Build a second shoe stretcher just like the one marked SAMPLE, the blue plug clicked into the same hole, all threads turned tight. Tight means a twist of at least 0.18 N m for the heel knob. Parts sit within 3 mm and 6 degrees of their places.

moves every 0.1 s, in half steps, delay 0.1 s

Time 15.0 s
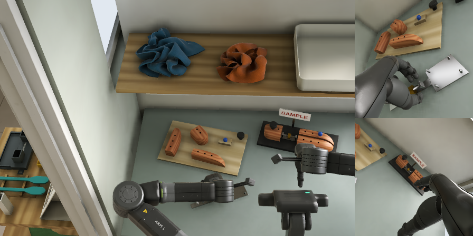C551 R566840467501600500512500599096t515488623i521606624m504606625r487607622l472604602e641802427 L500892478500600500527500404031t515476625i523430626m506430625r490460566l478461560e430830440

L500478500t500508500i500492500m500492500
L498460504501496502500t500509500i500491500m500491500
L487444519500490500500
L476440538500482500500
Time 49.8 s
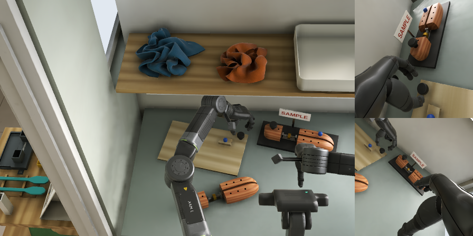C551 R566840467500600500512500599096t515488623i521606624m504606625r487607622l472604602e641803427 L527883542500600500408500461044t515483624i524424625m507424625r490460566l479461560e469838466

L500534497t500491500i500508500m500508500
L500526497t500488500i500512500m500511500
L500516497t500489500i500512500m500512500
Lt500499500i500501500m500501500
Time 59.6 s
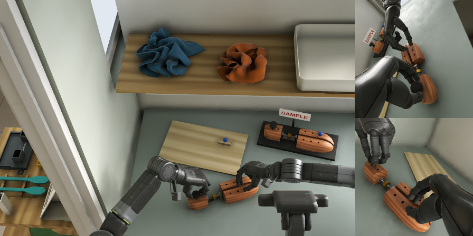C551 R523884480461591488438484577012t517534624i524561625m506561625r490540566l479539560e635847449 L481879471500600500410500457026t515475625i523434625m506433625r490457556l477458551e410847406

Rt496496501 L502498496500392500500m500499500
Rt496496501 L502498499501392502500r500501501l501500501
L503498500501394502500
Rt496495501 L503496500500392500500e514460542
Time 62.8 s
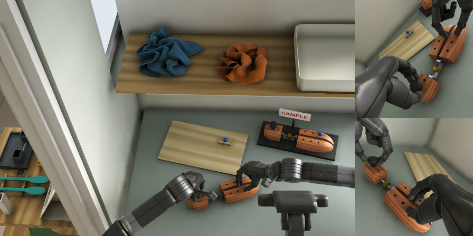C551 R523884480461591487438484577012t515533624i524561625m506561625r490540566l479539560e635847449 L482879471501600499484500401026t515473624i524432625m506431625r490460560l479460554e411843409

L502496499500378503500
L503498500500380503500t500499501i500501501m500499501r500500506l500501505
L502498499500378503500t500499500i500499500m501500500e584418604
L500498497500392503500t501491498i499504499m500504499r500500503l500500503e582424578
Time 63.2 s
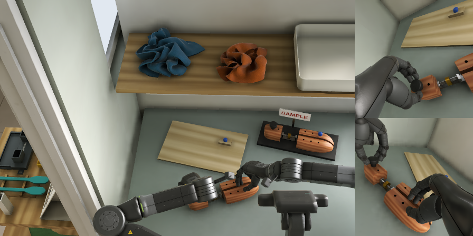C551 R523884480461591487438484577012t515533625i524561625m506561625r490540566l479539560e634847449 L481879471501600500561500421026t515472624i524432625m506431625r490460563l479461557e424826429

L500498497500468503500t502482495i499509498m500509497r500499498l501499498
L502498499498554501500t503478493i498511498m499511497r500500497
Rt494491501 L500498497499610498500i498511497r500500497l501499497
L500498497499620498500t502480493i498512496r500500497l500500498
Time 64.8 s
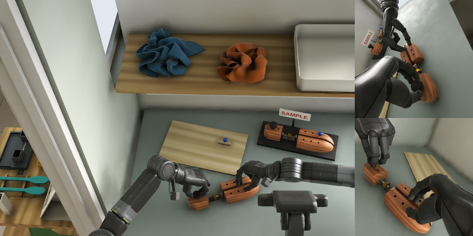C551 R523884480461591487438484577014t515532624i524561625m506561625r490540566l479539560e635846449 L481879471500600501402501481021t515471624i523434625m506435625r490457556l478458551e411844409

Lt501487497i500505499m501503499
hold
L502498496498478501500t500494498i499502499m500501499
Rt497494501 L502498496498438501500t500500499i499500500m499500500
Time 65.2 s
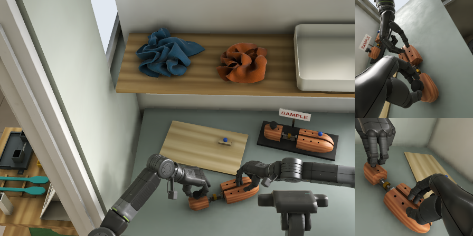C551 R523884480461591487438484577014t515532624i524561625m506561625r490540566l479539560e635846449 L481879471500600500402501480022t515471624i524434625m506435625r490457556l478458551e411845409

L502498496498406501500t500501500i500499500m499499500
L502498496501394502500t501501500i500498500m500499500
L502500496501392502500t501502500i500498500m500498500
L502498499501392502500t501502500i500498500m500498500
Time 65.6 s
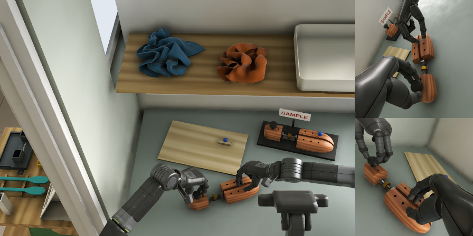C551 R523884480461591487438484577013t515532624i524561625m506561625r490540566l479539560e635846449 L481879471500600500430500428025t514473624i524433625m506433625r490457556l478458551e409848402

L502498499500392500500
L503498500500392500500r500500501e519458556
L503498500500390500500t500501500r500501502l500500503
L502496499501386502500r500502506l501502505e547422602
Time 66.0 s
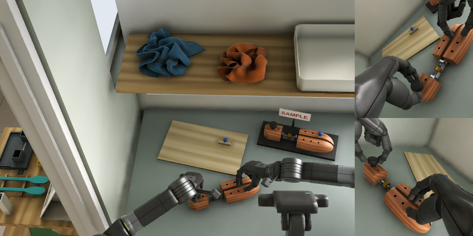C551 R523884480461591487438484577013t515532624i524561625m506561625r490540566l479539560e635846449 L481879471501600500506500400029t515475624i524431625m506431625r490458557l478458552e412842412

L502498499498382501500m501500500r500501504l501503504
Rt497494502 L502498499498378501500t501496500i500505500m501504500r500501507l501502506e580418612
L502500499497378502500e587426602
Rt497495501 L499498498498428504500t501499500i499500500m500500501
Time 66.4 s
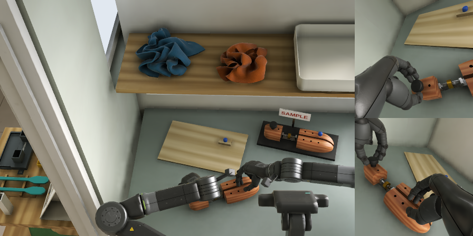C551 R523884480461591487438484577013t515533625i524561625m506561625r490540566l479539560e634846449 L482879471502600501576499435024t515473624i524434625m507433625r490460565l479461559e425827432

L500498497498514504500t501494499i499501499m500502499l501500500
R499512496 L499498496498586501500t501485496i499506498m499506497r500500497l500500497
L499498496500618500500t501481494i499509497m499509496l501500497
L498498497500622500500t500481493i499510497m500509496r500500497e426576386
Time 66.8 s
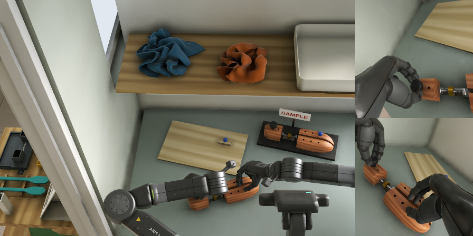C551 R523884480461591487438484577013t515533624i524561625m506561625r490540566l479539560e634846449 L482879471500600499550499413021t516470624i523434625m506434625r490460563l479461557e419832424

L499498498500618500500t500482494i499510497m500509497r500500497l501499497
L500496500502612499500t500481494i499511497m500510497
L500498500502610499500r500500497l500500498
L500498500502608499500t499481494r500499497l500500498
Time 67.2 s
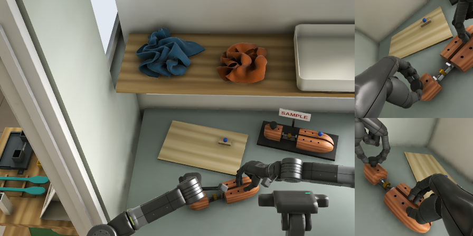C551 R523884480461591487438484577013t515533624i524561625m506561625r490540566l479539560e634846449 L481879471500600499484499401021t516470624i524435625m506434625r490460560l479460555e410845406

L502498499502610499500
L502496499500608497500t499484495i498509498m500508497l500500498
L502496499499610498500t500493498i499504499m500504499l501500500
L503498500499608498500t501500500i500499500m499500500r500501501l500500501
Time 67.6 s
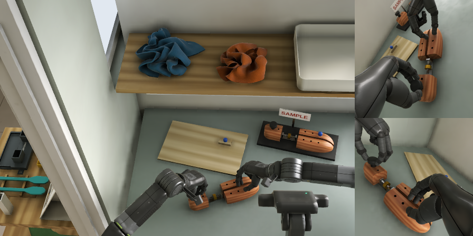C551 R523884480461591487438484577013t515533624i524561625m506561625r490540566l479539560e634846449 L481879471499600500417499445021t515470624i523435625m506434625r490459558l479460552e409847404

L503498500t501501500m500499500
Rt497495501 L502498499502488499500t500501500i500498500m500498500
L500498497500420500500t500501500i500497500m501497500
L500498497500394500500i500498500m500498500
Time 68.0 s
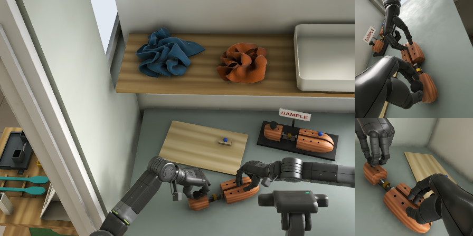C551 R523884480461591487438484577013t515532624i524561625m506561625r490540566l479539560e634846449 L481879471500600500410500457025t516473624i524433625m506432625r490460559l478460553e410847404

L502496499501394502500i501500500
Rt497495501 L503498500503394500500i500501500
L503498500503394500500t499501500r500500502l500500502
Re497506502 L503498500500392500500t499502500i500499500e517454557
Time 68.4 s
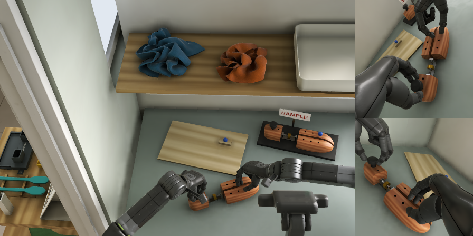C551 R523884480461591487438484577013t515533624i524561625m506561625r490540566l479539560e634846449 L481879471500600500461500408027t517474624i524432625m506431625r490460559l478460554e410847404

L503496500500388500500r500500502
L500496500500384500500r500500502l501500502
Rt497496501 L502498499498380501500t499501500r500500502e565412611
L502500499498378501500t499496500i500504500m500504500r500500505l501501504e581408610
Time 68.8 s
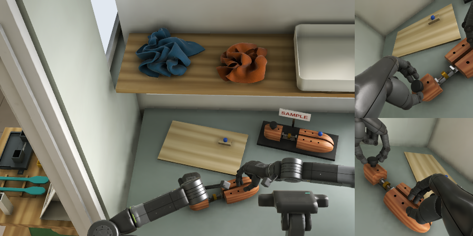C551 R523884480461591487438484577013t515533624i524561625m506561625r490540566l479539560e634846449 L481879471501600500534500406029t516475624i524431625m506431625r490460562l479460556e417833422

L502498499500376503500r500500504
L500498497500426503500
Rt497495501 L500498497497514502500t501495499i499501500
L498500497496586501500t502487497i499504499m500506498r500500497l500500498e441540434
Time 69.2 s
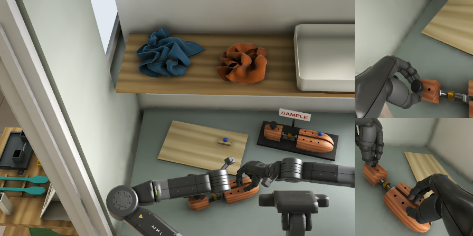C551 R523884480461591487438484577012t516533624i524561625m506561625r490540566l479539560e634846449 L482879471500600500579500439024t515473624i524434625m506434625r490460566l479461560e426825433

L498498497500618500500t502479493i498509497m500510496
L500498497500622500500r500500497l501500497
L502498499500618500500t500480493i499511497m500510496r500500497l501499497
L502498499500614500500t500481494i499511497r500500497
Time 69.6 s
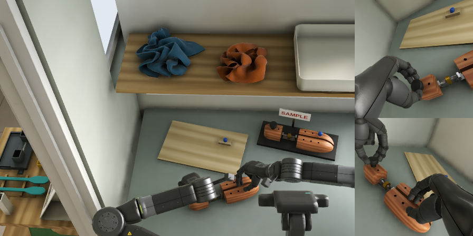C551 R523884480461591487438484577012t515533624i524561625m506561625r490540566l479539560e634846449 L481879471500600499522499402021t517470624i523434625m506435625r490460563l479461557e413839414

L502498499502612499500t500482494r500500497l500500498
L502498499502608499500t500483495i498509498m500509497r500500497l500500498
L503498500500606497500t500484495m500508497l500500498
L503498500500606497500t500487496i499507498m500507497r500500498
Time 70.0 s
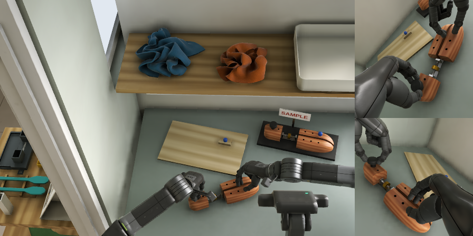C551 R523884480462591487438484577013t515533624i524561625m506561625r490540566l479539560e634846449 L481879471499600499442499419021t515471624i523435625m506435625r490460559l479460554e409848403

L502498499502608499500t500494498i500503499m500503499r500499500
L502498499502610499500t500499500i500499500m500499500r500500501l500500501
L502498499502566499500t501500500i500498500
L502498499500488500500t500501500i500498500m500498500
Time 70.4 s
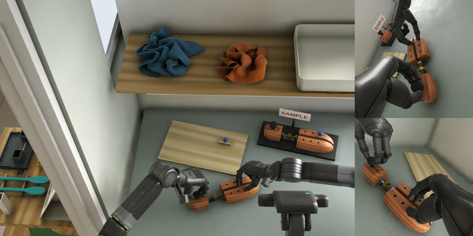C551 R523884480461591487438484577013t515533624i524561625m506561625r490540566l479539560e635846449 L481879471500600500405500468024t516473624i524434625m506434625r491460559l479460554e410846408

L502498496500420500500t500501500i500497500m500497500
L502498496500396500500i500499500
L502498499500392500500
L503498500501394502500t500501500i500499500m500499500r500500502l500500502
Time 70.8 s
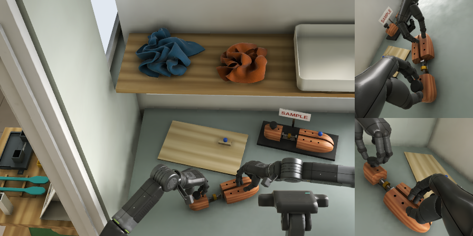C551 R523884480461591487438484577012t515533624i524561625m506561625r490540566l479539560e635846449 L481879471500600500438500422027t516474624i524432625m506431625r491460559l479460554e409848402

Re497506502 L503498500501394502500t499502500i500499500r500500503l500501504e508472531
L502498499501392502500r500500504
L500496500501388502500r499499503
L502498499500386500500r499500503l501500502e546416596
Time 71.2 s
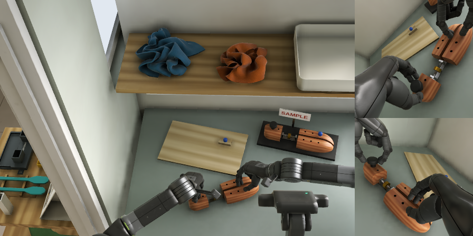C551 R523884480461591487438484577013t515533624i524561625m506561625r490540566l479539560e634846449 L481879471500600500496500400030t515476624i524431625m506431625r491460563l478461558e412841412

L502498499500382500500r500500502
L502498499498378501500t500495500i500504500m500504500r500500502
Rt497495500 L502500499497376502500e591414600
L502498499498428504500i500504500m500504500
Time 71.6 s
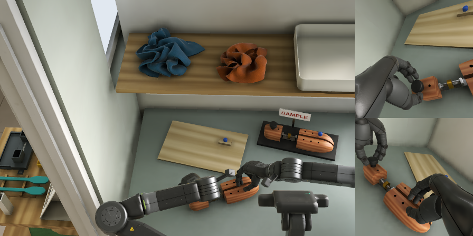C551 R523884480461591487438484577013t515533624i524561625m506561625r490540566l479539560e634846449 L482879471501600500576499435025t515473624i524434625m506433625r490460566l479461559e426824431

L500496497500514503500t501495498i500501499m500501499r500500499
L499498496498586501500t502486496i499504499m500505498r500500497l500499498
L499498496499618498500t502480493i499508497m500509496l501500497
L499498498500620500500t500481494r500500497l501500497
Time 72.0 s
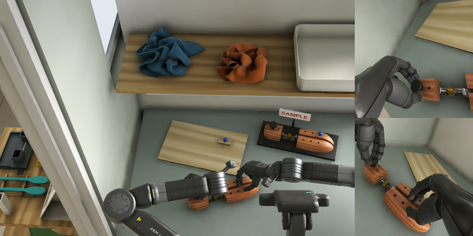C551 R523884480461591487438484577013t515533623i524561625m506561625r490540566l479539560e634846449 L482879471500600500558500419022t517471624i524434625m506434625r490460564l479461558e419830423

Rt497495502 L500498500500618500500t500480494i498510497m500510496r500500497l501500497
Rt497496502 L502498499500614500500r500500497
L502498499502610499500r500500497l500500498
L502498499500608497500t499481494r500499497l500500498
